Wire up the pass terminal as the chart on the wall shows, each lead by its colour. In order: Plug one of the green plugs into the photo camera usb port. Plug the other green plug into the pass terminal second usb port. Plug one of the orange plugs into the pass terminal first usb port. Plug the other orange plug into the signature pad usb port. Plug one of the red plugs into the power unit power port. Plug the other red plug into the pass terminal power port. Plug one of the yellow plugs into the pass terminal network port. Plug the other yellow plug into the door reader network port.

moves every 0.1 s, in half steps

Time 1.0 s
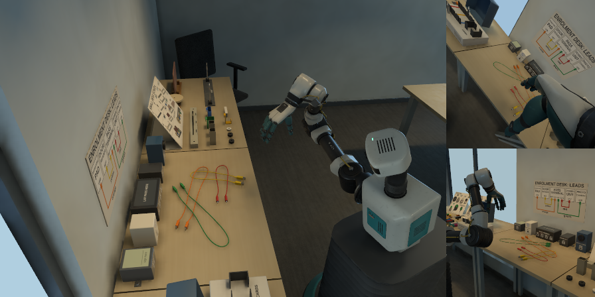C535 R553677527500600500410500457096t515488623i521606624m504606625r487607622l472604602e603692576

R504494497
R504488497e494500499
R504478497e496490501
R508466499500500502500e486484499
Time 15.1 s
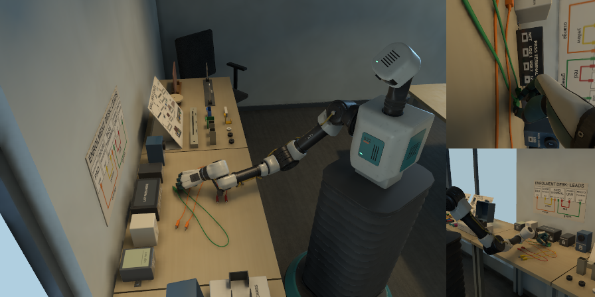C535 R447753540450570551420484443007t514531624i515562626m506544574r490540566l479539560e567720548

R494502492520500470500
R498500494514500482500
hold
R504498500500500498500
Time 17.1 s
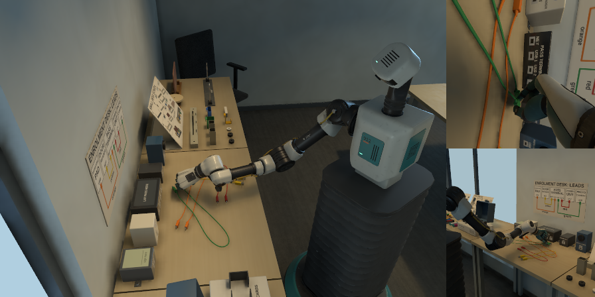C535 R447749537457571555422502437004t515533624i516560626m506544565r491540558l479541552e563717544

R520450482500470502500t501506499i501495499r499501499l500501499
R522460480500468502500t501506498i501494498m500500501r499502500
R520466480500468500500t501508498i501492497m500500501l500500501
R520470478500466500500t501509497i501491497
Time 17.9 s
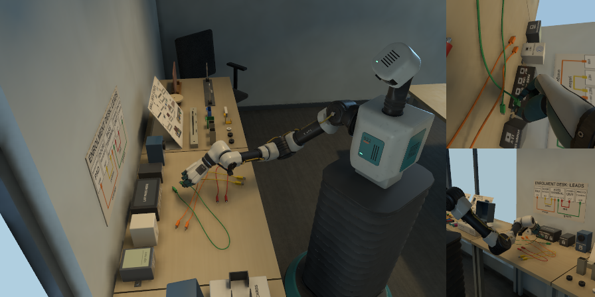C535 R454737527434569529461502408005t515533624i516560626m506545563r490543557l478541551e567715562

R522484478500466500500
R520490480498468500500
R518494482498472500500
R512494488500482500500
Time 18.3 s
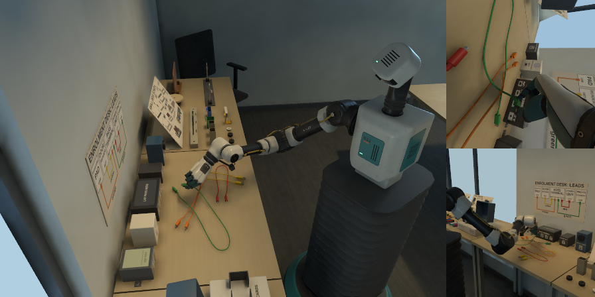C535 R458736523429569514482501402005t515533624i516560626m507545563r490543556l478541551e567711569

Rt501510497i501490497
Rt501507498i501494498
Rt501506498m500499502r500500501l501500501
Ri501494498m500499503r500499502
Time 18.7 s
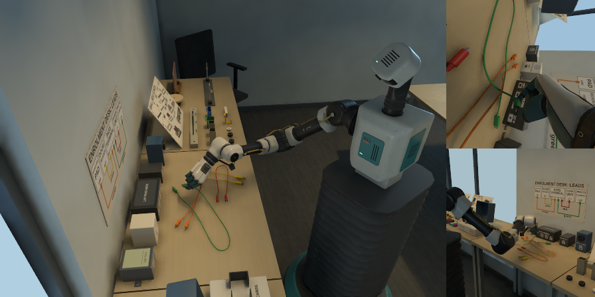C535 R458736522429570513483502401005t515532624i516560626m507545564r490543557l478541552e567711570

Rl501499502
R504496502m500500502r500499502
hold
hold
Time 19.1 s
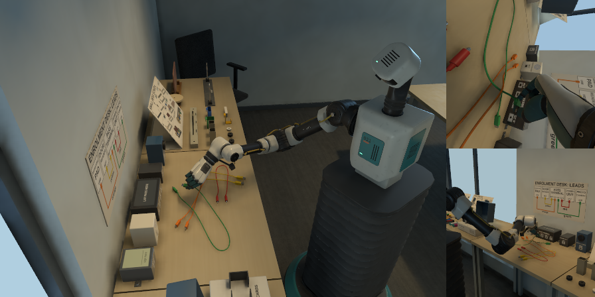C535 R458736523429570513483502401005t515532624i516560626m507544566r490541559l479540553e567711570

R502496500
hold
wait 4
B500498499
B500492496
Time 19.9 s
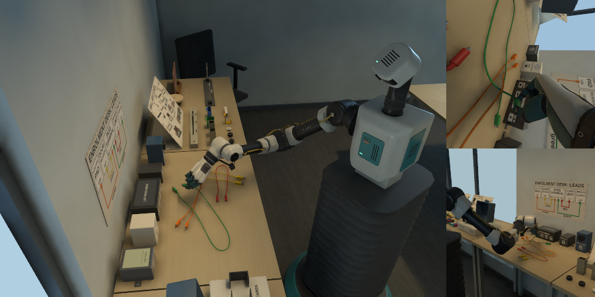C535 R458736523429570513483502401005t515532624i516560626m507544566r490541559l479540553e567711571

B499483492
B499474488
R500500506 B499467484
B498460481
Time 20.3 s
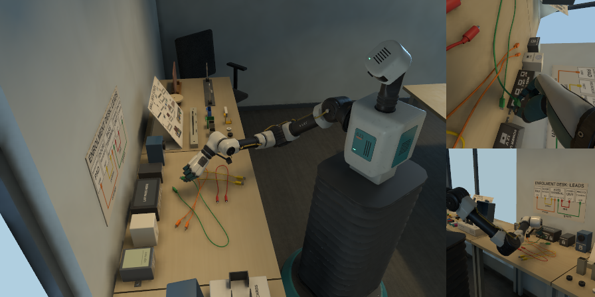C535 R453736538430569516480502402005t515532624i516560626m507544566r490541559l479540553e564710582

B497456479
B497454477
B498452476
B498452477
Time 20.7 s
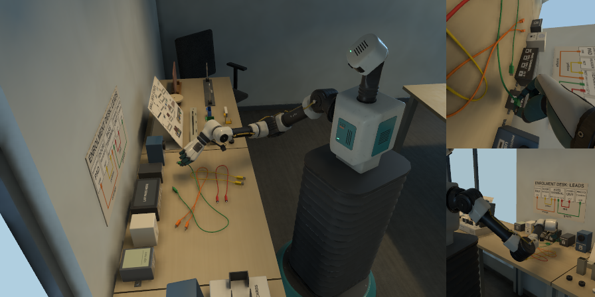C535 R447736568431570520473502404005t515532624i516560626m507544566r490541559l479540553e560711604

B498454478
B498458480
B498464483
B498471486
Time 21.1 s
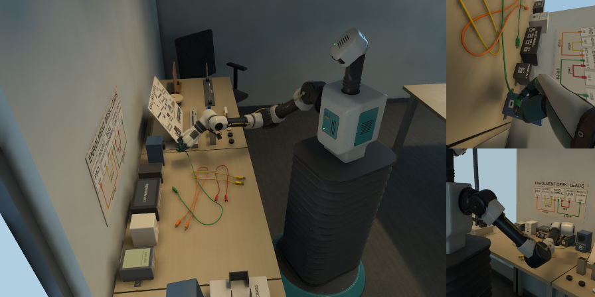C535 R441737595433570524468502405005t515533624i516560626m507544566r490541559l479540553e557711624

B499479489
B500488494
hold
hold
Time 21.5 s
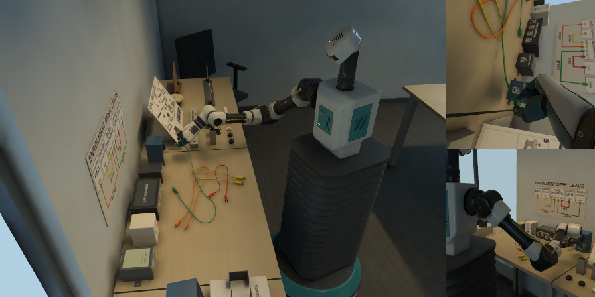C535 R440736605433570526466502406005t515533624i516560626m507544566r490541559l479540553e557711631

hold
hold
hold
hold
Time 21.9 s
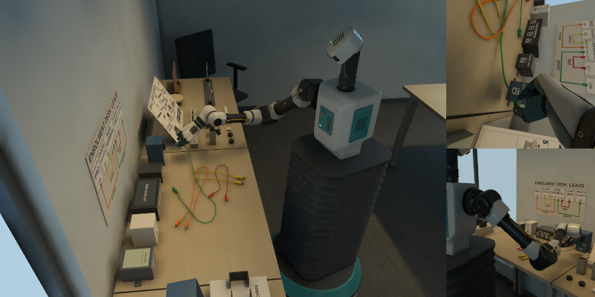C535 R440736604433570526466502406005t515533624i516560626m507544566r490541559l479540553e556711631

hold
hold
hold
R504496497
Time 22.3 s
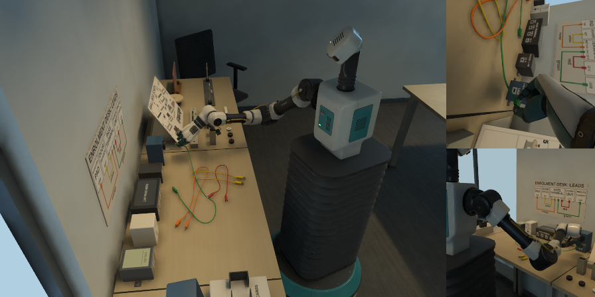C535 R440736604433570526466502406005t515533624i516560626m507544566r490541559l479540553e556711631

hold
hold
hold
hold
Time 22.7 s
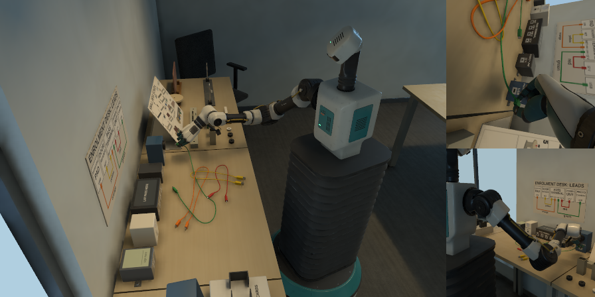C535 R440736604433570526466502406005t515533624i516560626m507544566r490541559l479540553e556711631

hold
hold
R504494497500498500500
R507488491500486500500
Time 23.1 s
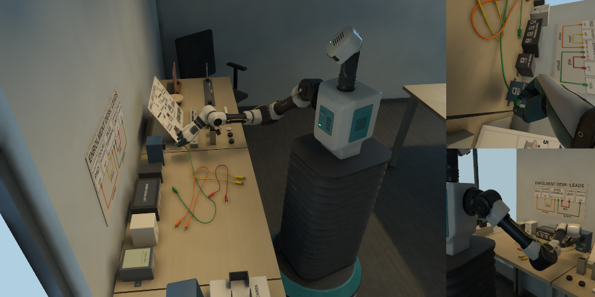C535 R440736604433570525466502406005t515533624i516560626m507544566r490541559l479540553e556711631

R509482482500474502500
R510482478500468502500
R508486476500466500500
R506490477500466500500t500508498i501492498
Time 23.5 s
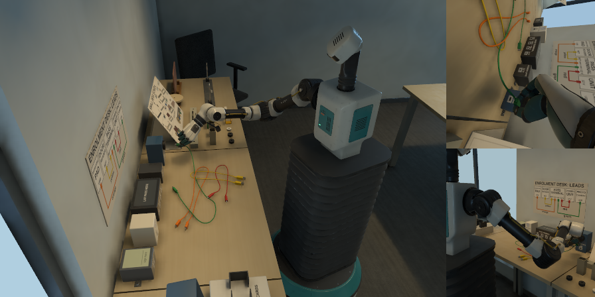C535 R442734599429569511487502401005t515533624i516560626m507544566r490541559l479540553e555706635

R502494477500466500500t500509498i501491498m500500499r500501499l500501499
R497504480500472500500t500508498i501492498m500500498r500501498
R491508483498480500500t501509498i502491498
R494506489498488500500t501506498i501494498
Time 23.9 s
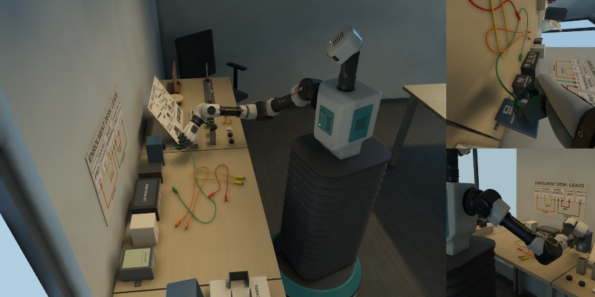C535 R440735595427569496507502400004t515533624i516560626m507545565r490542558l478541552e550705632

Rm500500501r500500501
Rm500500502l501499501
Rr500499501
R502500500
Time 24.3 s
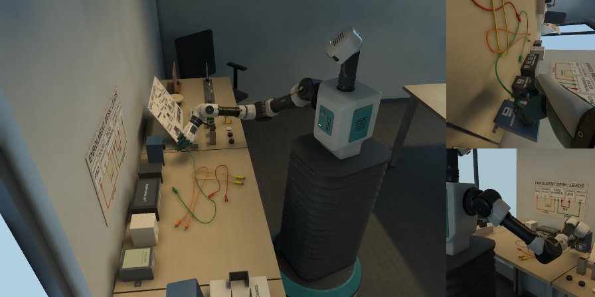C535 R440735594428569494509501400005t515533624i516561626m507544566r490542559l479541553e549705631

R492518499
R482538499502500498500
R475546496502498498500
R473542496502498498500
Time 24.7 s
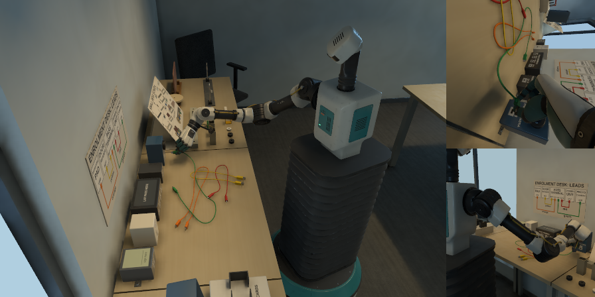C535 R436743594428570494510502400005t515533624i516561626m507544566r490542559l479540553e546707625

R475530496t501507499i501492498
R479520497t501508498
R489506498500500500500t501509498i501490497m500500498r500501499l500501499
R500498498t501506498i501494498m500500499
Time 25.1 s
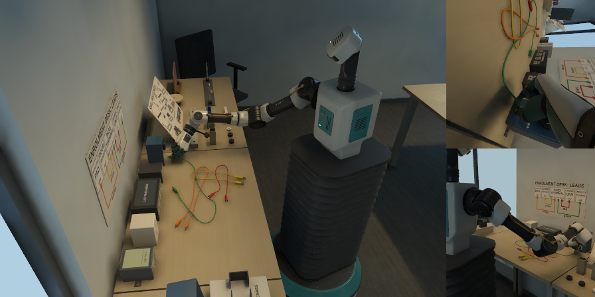C535 R431748594429570494510502401004t515533624i515560626m507544566r490542559l479540553e540706617

hold
Rm500500501r500500501l500500501
hold
hold
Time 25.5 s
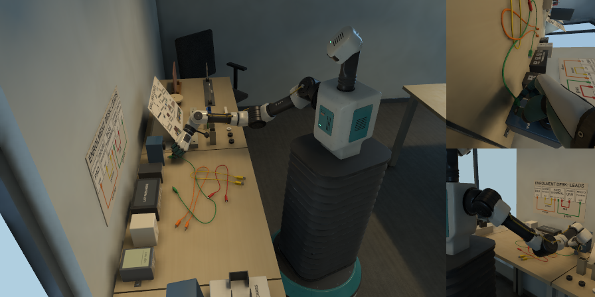C535 R432748594429570494510502401005t515533624i516561626m507545566r490542559l478541553e540706617

R498496498t501507498i501492498
R493496497500500502500t501508498r500500499
R493496497m500500499l500500499
R493496497
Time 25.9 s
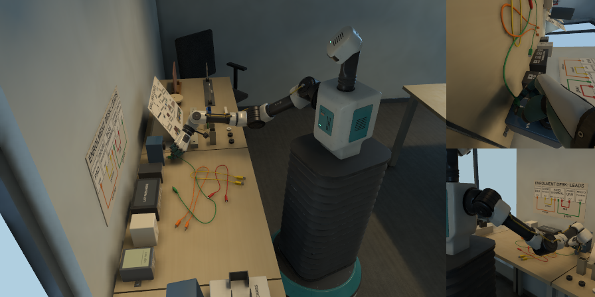C535 R430748594429570494510502401004t515533624i516561626m507545565r490542558l478541553e539705616

R493494497
R495494497
R498496498
R498496498
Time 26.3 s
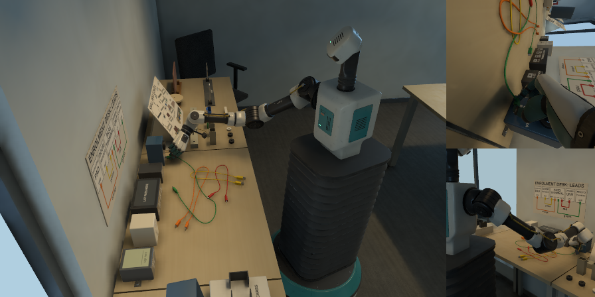C535 R428748594428570494510502401004t515533624i516560626m507545565r490542558l478541553e537704614

R498496498
hold
R498494500
hold
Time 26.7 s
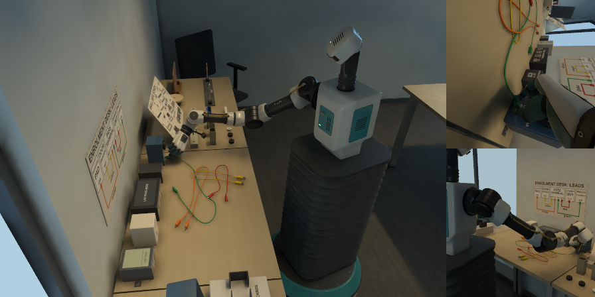C535 R427748594429570494510502401004t516533624i516560626m507545565r490542558l478541553e536703613

Rt500508498i502491497m500500499r499500499
R500496500t500510498i502489497r499501498l500501499
Rt500511497i502488496m500500498
Rt500513496i501487496
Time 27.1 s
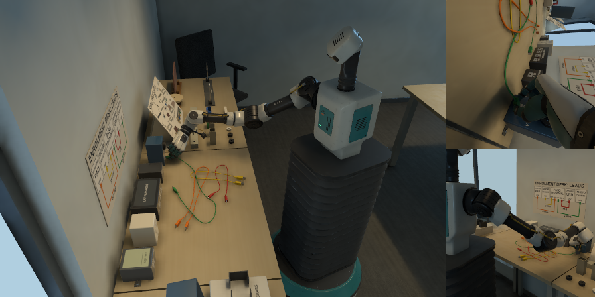C535 R427748594429570494510502401004t516533624i516560626m507545564r490543557l478542552e536703613

R502496500t500515495i502485495
R506496499l501500499
R512496500t500513496i502486495r500500499
R518496501t500511497i501488496
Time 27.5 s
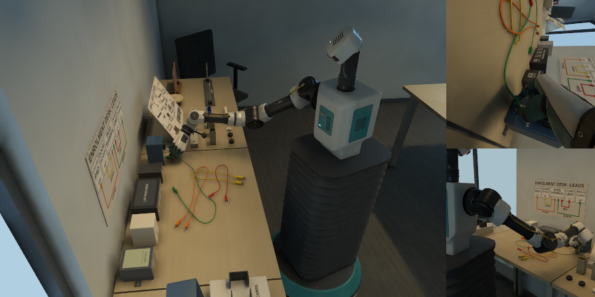C535 R428748594428570494510502401004t515534624i516560626m507545563r490543556l478542551e537704614

R520496501t501506498i501492497
R516496499t501505498i501494498m500500501r500500501l500499501
Rm500500502r500499502l500499502
Rm500500503
